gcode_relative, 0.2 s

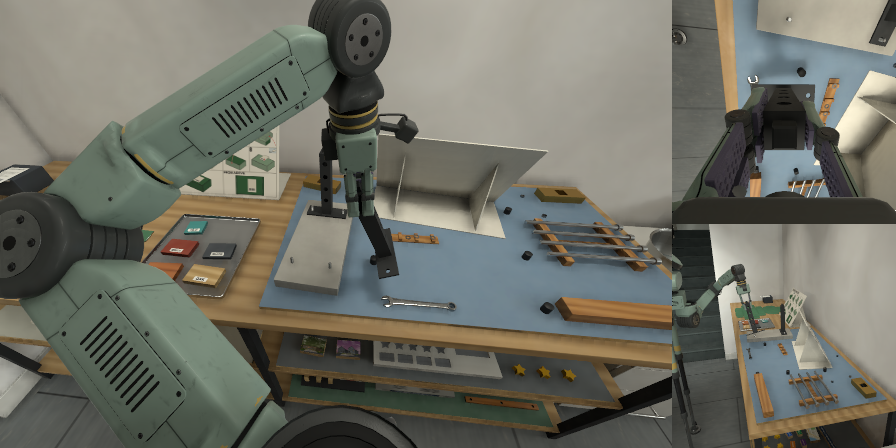R 614 -27 289, 16 -11 -98, 99 5 16, 30. Base. Camera 241 3 556, 75 3 -66, 3 -100 0

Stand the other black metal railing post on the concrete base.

G91 G1 X0.7 Y9.9 Z-0.4 A1.8 B-1.1 C-8.0 S0.7
